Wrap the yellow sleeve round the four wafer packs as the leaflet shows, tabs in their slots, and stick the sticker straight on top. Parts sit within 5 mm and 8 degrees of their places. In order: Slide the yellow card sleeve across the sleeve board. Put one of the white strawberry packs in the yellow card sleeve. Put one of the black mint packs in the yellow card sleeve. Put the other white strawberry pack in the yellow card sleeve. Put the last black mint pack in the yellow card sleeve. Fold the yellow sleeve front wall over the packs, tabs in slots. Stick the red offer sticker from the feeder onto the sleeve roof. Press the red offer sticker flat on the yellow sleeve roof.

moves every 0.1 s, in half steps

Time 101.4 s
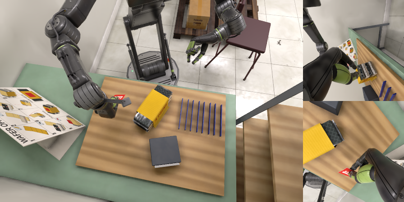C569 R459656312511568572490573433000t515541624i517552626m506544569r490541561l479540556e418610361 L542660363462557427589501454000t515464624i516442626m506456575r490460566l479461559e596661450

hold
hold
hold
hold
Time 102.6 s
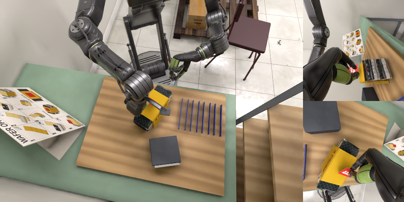C569 R492654309531580552440559445000t515541624i517552626m506544569r490541561l479540556e441608355 L518659339460562433591524468000t515464624i516442626m506456575r490460566l479461559e579659427

R524494502496514504500 L429494431513488515500e464466439
L435496435513488515500
R500498502500500500500 L449494452509490513500
L466494471506494506500
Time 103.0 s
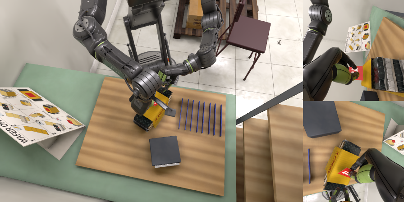C569 R495653308532581549436557448000t515541624i517552626m506544569r490541561l479540556e444607355 L504658325458564436590537478000t515464624i516442626m506456575r490460566l479461559e570654415

L487496487
L498498498500498502500
hold
hold
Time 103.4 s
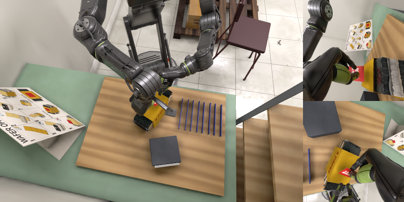C569 R496653308532581549436557448000t515541624i517552626m506544569r490541561l479540556e445607355 L502659323458564436590538480000t515464624i516442626m506456575r490460566l479461559e568653414

R500498504
hold
L504496504
hold
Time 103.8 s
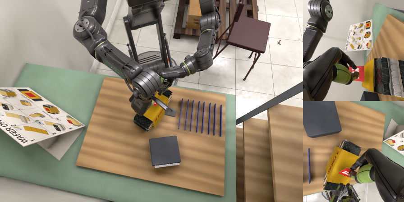C569 R495653308532581549436557448000t515541624i517552626m506544569r490541561l479540556e444607355 L502658323458564436590538479000t515464624i516442626m506456575r490460566l479461559e568653414

hold
hold
R509500517490494497500 L494506498500502500500
R516504527482488497500 L484516493500504500500
